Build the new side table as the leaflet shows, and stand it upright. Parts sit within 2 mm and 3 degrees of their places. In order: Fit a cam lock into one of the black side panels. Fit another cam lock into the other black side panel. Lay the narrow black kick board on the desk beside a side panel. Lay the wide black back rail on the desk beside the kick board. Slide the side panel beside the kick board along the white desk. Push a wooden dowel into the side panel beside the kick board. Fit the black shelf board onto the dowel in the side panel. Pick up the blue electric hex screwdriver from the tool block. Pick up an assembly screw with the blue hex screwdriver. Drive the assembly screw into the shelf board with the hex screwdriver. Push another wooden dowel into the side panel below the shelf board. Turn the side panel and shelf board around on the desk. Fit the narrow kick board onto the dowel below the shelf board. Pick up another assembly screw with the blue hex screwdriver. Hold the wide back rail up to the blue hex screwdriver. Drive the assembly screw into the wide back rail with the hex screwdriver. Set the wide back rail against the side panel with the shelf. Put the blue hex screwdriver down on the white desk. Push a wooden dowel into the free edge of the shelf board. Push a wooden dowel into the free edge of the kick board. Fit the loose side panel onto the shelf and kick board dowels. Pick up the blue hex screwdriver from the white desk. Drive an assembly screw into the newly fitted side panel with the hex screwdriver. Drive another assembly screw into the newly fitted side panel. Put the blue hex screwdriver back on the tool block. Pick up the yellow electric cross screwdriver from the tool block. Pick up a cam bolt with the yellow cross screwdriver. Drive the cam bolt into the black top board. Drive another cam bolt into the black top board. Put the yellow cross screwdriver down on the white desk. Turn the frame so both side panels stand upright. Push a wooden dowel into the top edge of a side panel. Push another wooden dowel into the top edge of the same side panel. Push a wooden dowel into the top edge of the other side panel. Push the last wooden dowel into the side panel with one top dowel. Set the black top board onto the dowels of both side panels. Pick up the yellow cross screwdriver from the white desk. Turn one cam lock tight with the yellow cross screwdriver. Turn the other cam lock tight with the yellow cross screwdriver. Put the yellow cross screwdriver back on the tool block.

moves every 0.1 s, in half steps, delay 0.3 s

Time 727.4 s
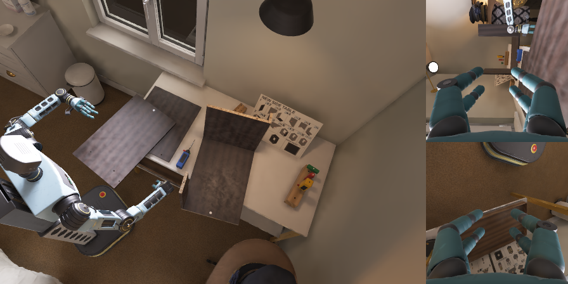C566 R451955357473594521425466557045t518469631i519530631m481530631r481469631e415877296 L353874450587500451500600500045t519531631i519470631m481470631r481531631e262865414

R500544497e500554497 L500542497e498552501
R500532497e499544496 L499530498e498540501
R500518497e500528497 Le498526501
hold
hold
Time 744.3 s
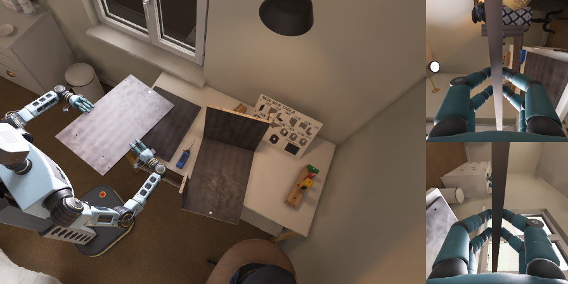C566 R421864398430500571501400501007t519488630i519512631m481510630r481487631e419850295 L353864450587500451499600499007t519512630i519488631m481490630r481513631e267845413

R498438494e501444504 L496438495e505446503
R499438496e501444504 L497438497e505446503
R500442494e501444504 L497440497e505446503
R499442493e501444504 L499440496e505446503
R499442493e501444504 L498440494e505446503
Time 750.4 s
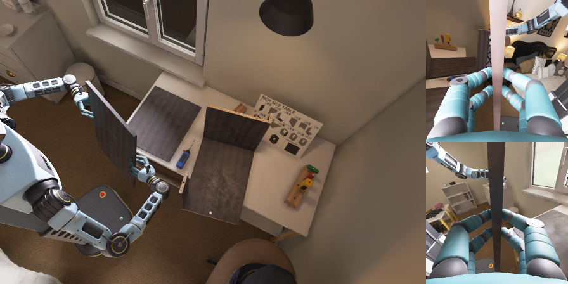C566 R430831362431513571572524565007t518488630i519511630m481511631r481488631e427798262 L373830424564514425429476434007t518512630i519489630m481489630r481512631e273802427

R499496496469500534500m500452451 L496496498467500533500
R497494497469500534500 L496494498467498533500
R497494497469500534500 L496496498469498534500e513494510
R496494495470500536500 L496496498469500534500
R497494497470502536500 L496496498469500534500
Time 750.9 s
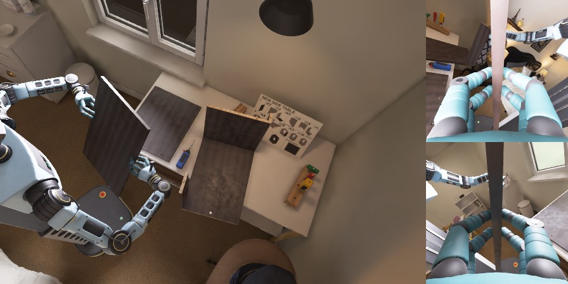C566 R430831362428512568562554557007t518488630i519512630m481512631r481488631e429798264 L373830424561512422438446443007t518512630i519489630m481488630r481512630e276802428

R497496497470500536500 L496496498467500533500m500548450r500452449
R497496497469500534500 L496496498469500534500
R499494496469500534500 L497496500469500534500
R496494495469500534500 L497494500469500534500
R499494496469500534500t501534477m500450450r500547448e495514512 L496496498467498535500
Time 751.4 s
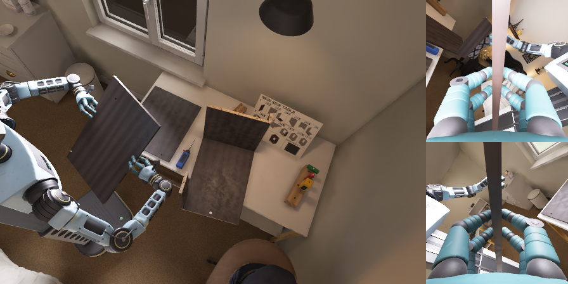C566 R430831362425509566547578542007t518488630i519512630m481513631r481489630e430798266 L373831424559509420453423457007t518512630i519489630m481488631r481511630e278801429

R497494497470500536500 L496496498467498535500
R497496497470502536500 L496496498467498535500
R496496495470502536500 L496496498469500534500t500466478r500453451
R498494494469500534500e496512511 L495494497469500534500
R496488493470498533500 L491490489469498531500e496506495
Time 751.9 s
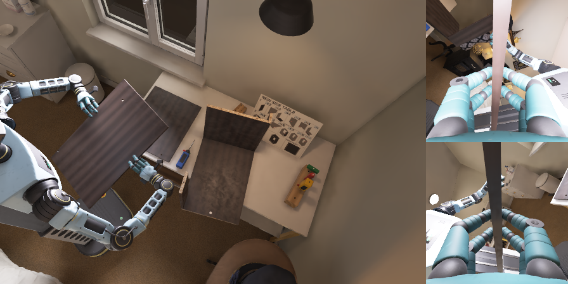C566 R430831362424506564526594523007t518488630i519512630m481513631r481489630e430799268 L373831424557505418474406476007t518512630i519489630m481487631r481511630e280801430

R495478491473494530500 L482480481472494529500e473506486
R493458488481486521500 L460460458480484520500e422494469
R491436489489478512500 L436436436488474510500e378472454
R488420486494470505500 L422420416494468505500e352450439
R486416486497468503500 L419414409496468501500e356444422
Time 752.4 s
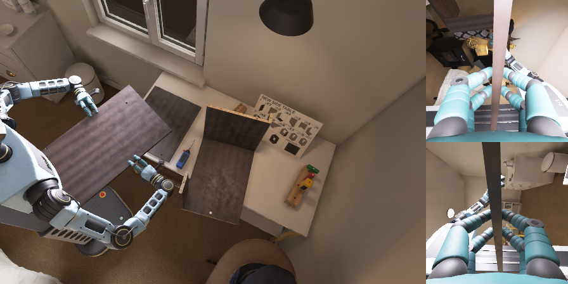C566 R430829361422502562505600504007t518488630i519511630m481513631r481490630e429800269 L372829423558501419496400496007t518512630i519489630m481487631r481510630e279802430

R486422486498470501500 L428420414497472500500e380456410
R488436489500476503500 L442434428497478500500e409478404
R492458494 L464456454498486501500e445494426
L481476477e475500458
Le493502485
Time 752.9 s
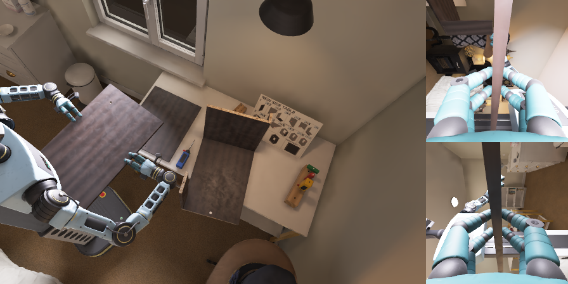C566 R427815358411502545503600501007t518488630i519511630m481513631r481490630e433796272 L358815407574501432499400498007t518512630i519489630m481487631r481510630e252793417

R499494498
R499494498497500503500
hold
L495496497497498500500t501466478i500547449m500549449r500453452
hold
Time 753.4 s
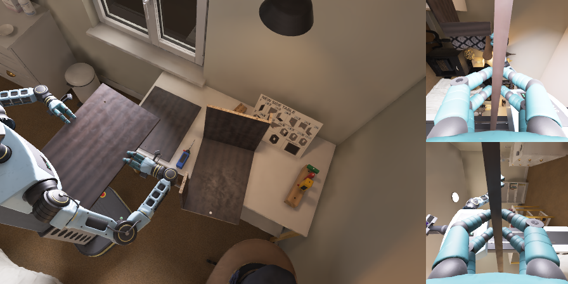C566 R427811358409501541502600502007t518488630i519511630m481513631r481490630e434796273 L356811404576501436499400497007t518512630i519489630m481487631r481510630e245792407

hold
hold
R497496497t501534478m500450449r500547449
hold
hold
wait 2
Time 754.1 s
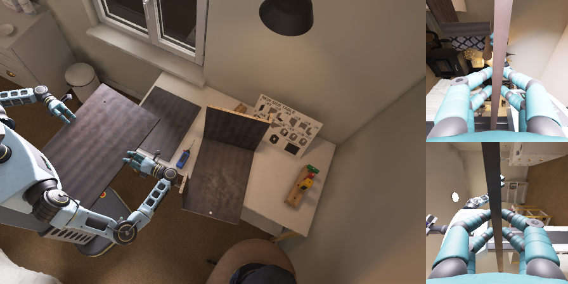C566 R427811358409501541502600502007t518488630i519511630m481513631r481490630e434796273 L355811403577501436499400498007t518512630i519489630m481487631r481510630e245793407

R497494497494500505500 L496494498493500504500
R499492498491500508500 L496492498490500506500e502506496
R497490500486500509500 L494490500486498509500e501508492
R496492498486500509500 L494490500488498507500e501510489
L493492498490498506500
R496494495494500505500 L495494497m500549448
hold
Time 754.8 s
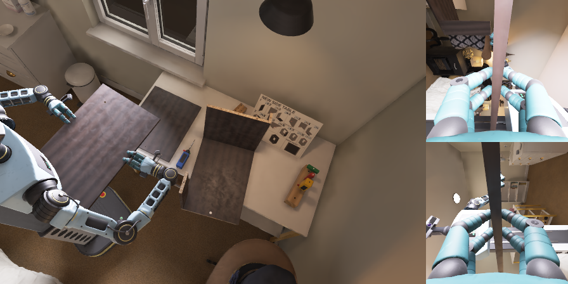C566 R427811358409501541500600499007t518488630i519511630m481513631r481490630e434795273 L355811403577500436501400501007t518512630i519489630m481487631r481510630e245793406

hold
hold
hold
hold
hold
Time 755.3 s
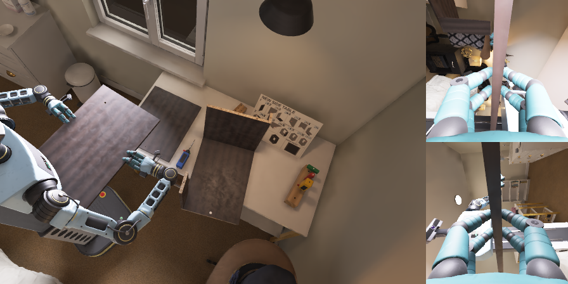C566 R427810358409500541498600495007t518488630i519511630m481513631r481490630e434795273 L355810403577500436503400505007t518512630i519489630m481487631r481510630e245794405

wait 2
B501499500
Rm500450448r500547450 B503496501
B507491503
Lm500549447r500453453 B511485504
B516480506
B520475507
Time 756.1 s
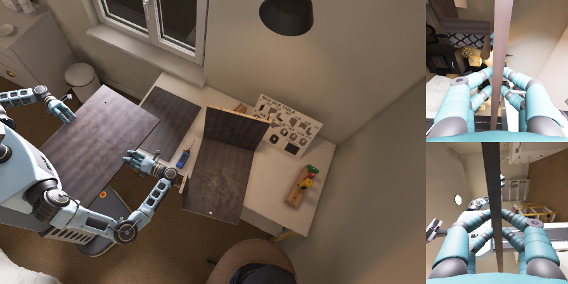C566 R427810358409500541498600495007t518488630i519511630m481513631r481490630e435795273 L355810403577499436503400505007t518512630i519489630m481487631r481510630e246794405

B524470509
B527465510
B530460511
B533456512
B537453513
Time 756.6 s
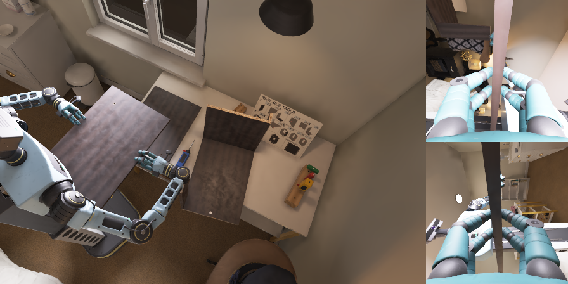C566 R442810359408500538498600495007t518488630i519511630m481513631r481490630e450795274 L369810402578500438503400505007t518512630i519489630m481487631r481510630e258794401

B540450514
B542447515
B544445516
B546443517
B547441517
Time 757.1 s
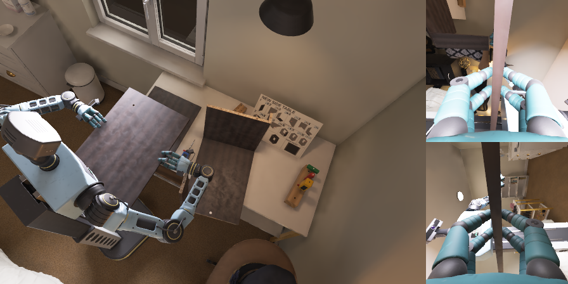C566 R470810359406500534498600495007t518488630i519511630m481513631r481490630e480795275 L395810399581500442503400505007t518512630i519489630m481487631r481510630e283794394

B547439517
B548439517
B548439518
B548439518
B547440517
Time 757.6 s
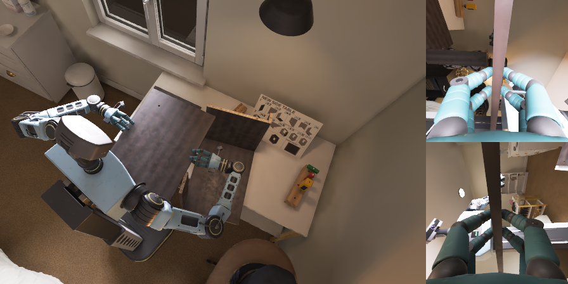C566 R505810362404500528499600495007t518488630i519511630m481513631r481490630e520795279 L428810397585500447503400505007t518512630i519489630m481487631r481510630e316794385

B547441516
Lm500549446r500453454 B545443516
B543445516
Rm500450447 B541448515
B539451514
